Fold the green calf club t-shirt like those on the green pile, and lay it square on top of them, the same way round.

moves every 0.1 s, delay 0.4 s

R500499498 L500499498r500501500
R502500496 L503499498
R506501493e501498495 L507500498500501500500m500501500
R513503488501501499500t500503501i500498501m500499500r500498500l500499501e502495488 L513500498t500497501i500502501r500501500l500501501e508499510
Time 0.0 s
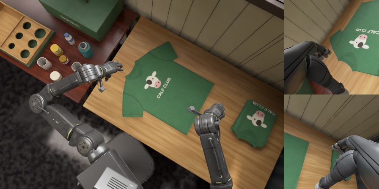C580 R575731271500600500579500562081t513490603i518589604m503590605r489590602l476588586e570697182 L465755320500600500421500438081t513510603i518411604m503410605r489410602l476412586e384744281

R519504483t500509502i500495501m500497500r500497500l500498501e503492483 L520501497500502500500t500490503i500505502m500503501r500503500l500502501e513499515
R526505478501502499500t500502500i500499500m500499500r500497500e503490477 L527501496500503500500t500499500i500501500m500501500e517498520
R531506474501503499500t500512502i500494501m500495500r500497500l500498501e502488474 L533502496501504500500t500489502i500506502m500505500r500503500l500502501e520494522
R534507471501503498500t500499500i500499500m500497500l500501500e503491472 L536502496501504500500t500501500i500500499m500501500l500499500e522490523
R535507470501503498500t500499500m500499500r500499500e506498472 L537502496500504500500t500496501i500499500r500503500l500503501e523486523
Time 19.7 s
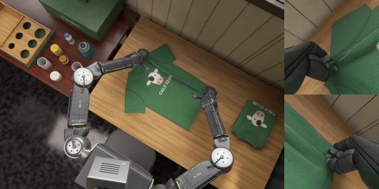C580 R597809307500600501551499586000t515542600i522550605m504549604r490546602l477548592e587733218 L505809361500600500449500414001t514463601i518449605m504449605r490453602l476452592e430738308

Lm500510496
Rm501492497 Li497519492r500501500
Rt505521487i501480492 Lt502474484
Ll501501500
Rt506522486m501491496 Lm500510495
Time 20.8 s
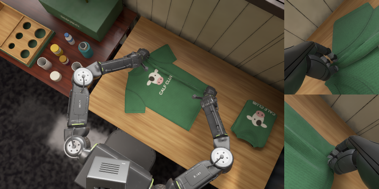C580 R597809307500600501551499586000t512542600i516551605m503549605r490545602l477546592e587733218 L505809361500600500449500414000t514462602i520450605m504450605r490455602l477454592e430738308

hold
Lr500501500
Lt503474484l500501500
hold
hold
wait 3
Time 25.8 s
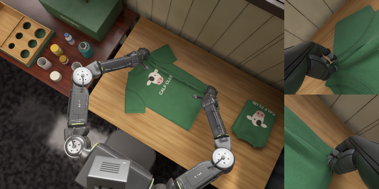C580 R597805307500600500551500586000t511542600i515551605m503549605r490544602l477546592e588731217 L505805361500600500449500414000t514461602i523451605m503451605r490456602l477455592e428736308

R501475499504500498500 L500474500504500498500i493518492
R501474500504500498500 L500474500504500498500m501510495r500501500
R501474501504500497500 L500474501504500498500t503473484l500501500e496489499
R501474501504500497500 L500474502504500497500i492516493e496489499
R501474501504500497500 L500475502503500497500t503473483e497489499
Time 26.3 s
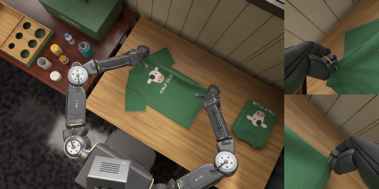C580 R597795307502600504551496586000t511542600i515551605m503549605r490544602l477546592e589726214 L505794362502600504449505414000t514461602i524452605m503451605r490456602l477455592e425732308

R501476501503500498500 L500476502503500498500t503473483i491516493m501511495r500501500
R501478501503500498500 L500479502503500498500
R502483501 L501483501
R502487500502500499500 L500487501502500499500t503473483i492518492l500501500
R501492500 L500492500
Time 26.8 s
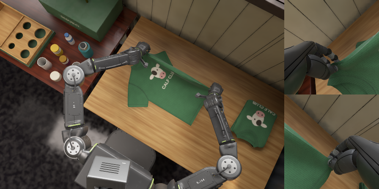C580 R598784308506599509551489586000t511542600i515551605m503549605r490544602l477546592e590722211 L505784363506599509449511414000t515461602i525453605m504451605r490457602l477455592e423727308

Li494520491
Li499523490
hold
Lt505473483
Lm500512494
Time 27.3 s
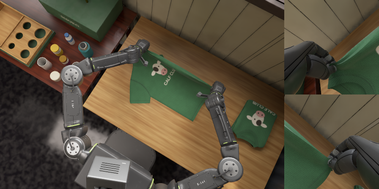C580 R598779309507599512550486585000t511542600i515551605m503549605r490544602l477546592e590720210 L505779364507599512450514415000t512460602i517449606m504451606r490458602l477456592e422726307

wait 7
R500495499501500499500 L500495499501500499500
R500490500 L500490500
R501483501502500499500 L501483501502500498500
R501478502503500498500e498492500 L501478503503500498500
R503473504504500498500e497489500 L502472504504500498500
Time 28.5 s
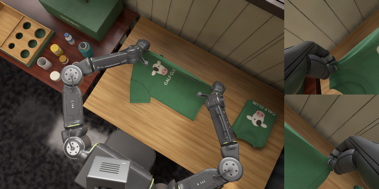C580 R598779309507599512550486585000t511542600i515551605m503549605r490544602l477546592e590720210 L505779364507599512450514415000t513460602i519450606m504451606r490458602l477456592e422726307

R503469505505500497500 L503469505505500498500
R504466506505500497500 L504466506505500497500
R504465506505500497500 L504465506505500497500
R505466507505500497500 L504466507505500497500e504488498
R505466508505500497500 L505466508505500497500r500501500e506487498
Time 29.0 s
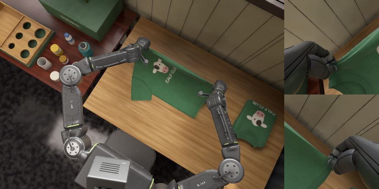C580 R599770311510598516550481585000t511542600i515551605m503549605r490544602l477546592e589716209 L506770365510598516450519415000t513460602i519450606m504451606r490458602l477456592e421723307

R505467508505500497500 L505466508506500497500
R505467508505500497500 L505467508506500497500
R505467509505500497500 L505467509505500497500
R506467509506500496500e494491506 L506467510505500496500
R506468510506500496500e493491507 L506468510505500496500
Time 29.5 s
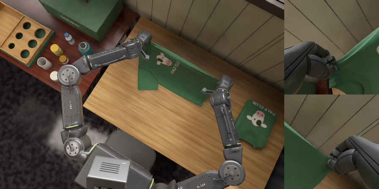C580 R601758314513597522549474583000t511542600i515551605m503549605r490544602l477546592e588712209 L508757369513597522451526417000t513460602i519450606m504451606r490458602l477456592e423718306

R507468510506500496500 L506469510506500497500
R507468511505500497500 L506468511506500497500
R507469512505500497500 L507468511506500497500
R507469512506500497500 L508469512506500497500
R508470513506500496500 L508470513506500496500e518493499
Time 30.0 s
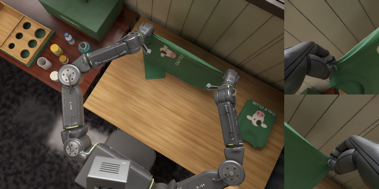C580 R604744319517594530548466581000t511542600i515551605m503549605r490544602l477546592e586708211 L511744373518594529452534419000t513460602i519449606m504451606r490459602l477456592e425715306

R508470514506500496500 L509470514506500496500e520492498
R509470514506500496500 L509470515505500496500
R509471515506500497500 L509470515506499497500
R510471515506500497500 L509471515506499497500
R510474515505500497500 L509474514506500497500
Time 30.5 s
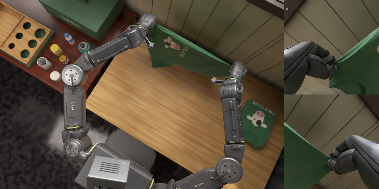C580 R608730325522590537546457578000t511542600i515551605m503549605r490544602l477546592e583707215 L515730380522590537454543422000t513460602i520449607m503451606r490459602l477456592e431712305

R508477513505500497500 L508477513505500497500
R506481511504501497500 L506481510504500497500
R505486507 L504486508
R502491504502500498500 L502491504
hold
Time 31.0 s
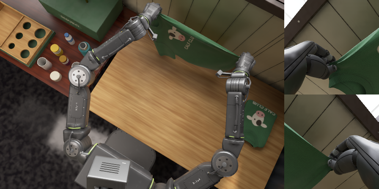C580 R612720332525587543544451575000t511542600i515551605m503549605r490544602l477546592e578706222 L519720386525587543456550425000t513460602i520449607m503451606r490459602l477456592e440710304

R500498499501500499500
L499499498501500500500
hold
hold
hold
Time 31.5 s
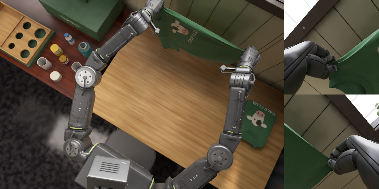C580 R614715335527585546543447573000t511542600i515551605m503549605r490544602l477546592e576706225 L521715390527585545457553427000t513459602i520449607m503451606r490459602l477456592e445709303

hold
hold
R498499497 L499499497
hold
hold
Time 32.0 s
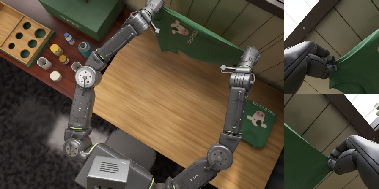C580 R614715335527585546543447573000t511542600i515551605m503549605r490544602l477546592e576706225 L521715389527585546457553427000t513459602i520449607m503451606r490459602l477456592e444709303

hold
hold
hold
hold
hold
